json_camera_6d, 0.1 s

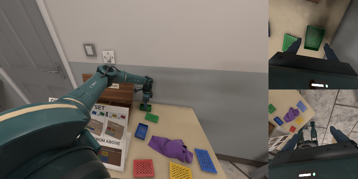R 370 60 85, 0 84 55, 77 35 -54, 110. L 94 117 730, 1 84 55, 19 -54 82, 78. Base. Head 40 33. Camera 550, 0 -84 -55
{"right": {"position": [0.370, 0.060, 0.085], "rotation": [0.643, -0.418, 0.642, 0.766, 0.351, -0.539], "gripper": 0.110}, "left": {"position": [0.094, 0.117, 0.730], "rotation": [-0.981, -0.096, 0.166, 0.191, -0.539, 0.820], "gripper": 0.078}, "base": [0.000, 0.000, 0.000], "head": [0.699, 0.577]}

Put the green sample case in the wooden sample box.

{"right": {"position": [0.370, 0.060, 0.085], "rotation": [0.643, -0.418, 0.642, 0.766, 0.351, -0.539], "gripper": 0.110}, "left": {"position": [0.095, 0.132, 0.741], "rotation": [-0.981, -0.096, 0.166, 0.191, -0.539, 0.820], "gripper": 0.078}, "base": [0.000, 0.000, 0.000], "head": [0.696, 0.576]}
